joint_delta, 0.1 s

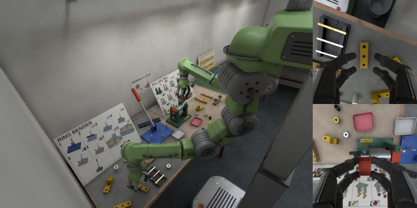R joints -10 -3 65 47 54 -140 -26, 532 -115 190, 0 0 -100, 0 100 0, 21, tips 19 -18 146, 18 19 146, -18 18 146, -18 -19 146. L joints 50 -11 43 65 139 120 18, 337 499 54, 0 0 -100, -31 95 0, 39, tips 18 27 146, 18 -27 146, -18 -27 146, -18 27 146. Torso joints 826. Base. Camera -61 698 841, 61 -55 -58, -71 -71 -7

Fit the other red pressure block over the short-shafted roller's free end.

R498502491503493505490485t500520491i500471486m500473487r500528487 L500500500500500500500501t500500500i500499500m500500500r500499500 B500500500
